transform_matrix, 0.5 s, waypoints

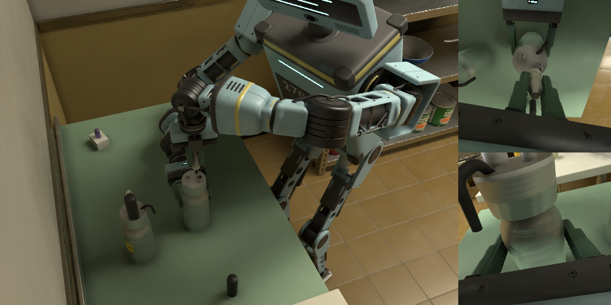R 533 -9 106, 32 92 -23, 95 -32 1, 75. L 527 -1 262, -1 0 -100, -87 49 1, 18. Base. Camera 988 685 1096, -46 -55 -70, -77 64 0
right matrix: 0.064 0.946 0.317 0.533 0.219 -0.323 0.921 -0.009 0.974 0.011 -0.228 0.106; gripper: 0.075
left matrix: -0.487 -0.874 -0.010 0.527 -0.874 0.487 -0.002 -0.001 0.007 0.008 -1.000 0.262; gripper: 0.018
base: 0.000 0.000 0.000

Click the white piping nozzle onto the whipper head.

right matrix: 0.066 0.944 0.323 0.533 0.224 -0.329 0.917 -0.009 0.972 0.012 -0.233 0.103; gripper: 0.063
left matrix: -0.486 -0.874 -0.004 0.545 -0.874 0.486 -0.004 -0.026 0.006 0.001 -1.000 0.262; gripper: 0.009
